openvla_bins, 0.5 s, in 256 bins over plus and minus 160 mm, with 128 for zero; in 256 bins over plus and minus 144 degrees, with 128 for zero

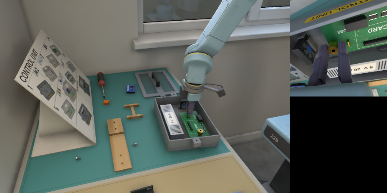R 162 47 725, -1 83 56, 7 56 -83, 16. Base. Camera 495, 1 -82 -57

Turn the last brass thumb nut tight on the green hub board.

123 126 131 128 175 159 0 128 128 128
